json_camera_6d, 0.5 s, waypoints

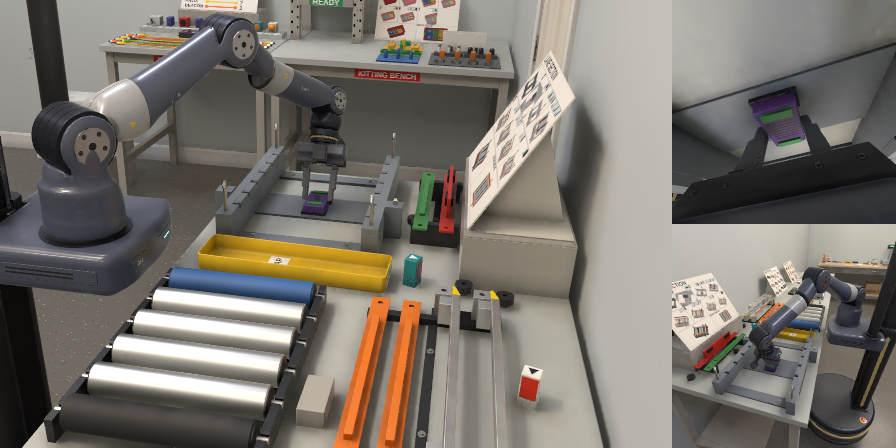R -42 -67 1664, -11 99 -5, 98 10 -14, 49. Base. Camera 666, 3 -91 -42
{"arm": {"position": [-0.042, -0.067, 1.664], "rotation": [0.137, 0.066, 0.988, 0.985, 0.097, -0.143], "gripper": 0.049}, "base": [0.000, 0.000, 0.000]}

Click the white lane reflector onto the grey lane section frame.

{"arm": {"position": [-0.042, -0.072, 1.662], "rotation": [0.137, 0.067, 0.988, 0.985, 0.098, -0.143], "gripper": 0.061}, "base": [0.000, 0.000, 0.000]}
